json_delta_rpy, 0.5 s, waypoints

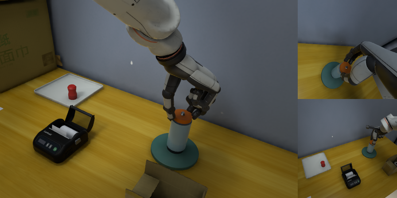R 699 2 903, -1 1 -100, 94 -35 -1, 45, tips 21 35 176, 33 101 178, 9 102 177, -15 61 80, -32 59 73. Camera 260 -281 1262, 61 58 -54, 73 -68 10

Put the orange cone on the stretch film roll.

{"arm": {"position": {"x": -0.6, "y": -0.3, "z": -7.1}, "rotation": {"roll": -0.1, "pitch": -0.1, "yaw": -0.1}, "grip": 0.22, "thumb": {"thumb_x": 1.5, "thumb_y": 22.1, "thumb_z": -5.5}, "index": {"index_x": -1.5, "index_y": -10.9, "index_z": -2.1}, "middle": {"middle_x": -0.1, "middle_y": -11.1, "middle_z": -3.0}, "ring": {"ring_x": 0.5, "ring_y": -0.3, "ring_z": -0.5}, "little": {"little_x": 1.0, "little_y": 0.0, "little_z": 0.6}}}
